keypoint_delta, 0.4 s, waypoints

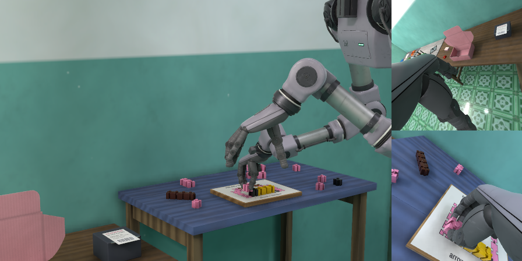R 177 551 1998, -4 100 -1, -56 -1 83, 18, tips 15 29 124, 22 63 125, 5 62 125, -12 43 56, -28 40 51. L 136 301 1285, -2 100 -2, 97 1 -25, 96, tips 15 12 123, 26 -105 124, 5 -106 125, -16 -106 122, -40 -102 103. Base. Camera 611, 0 18 98, 100 1 0

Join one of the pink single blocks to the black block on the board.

R501508501490499510506500486t504533485i499482493m500483492r500500500l500500500 L500500500 B500500500
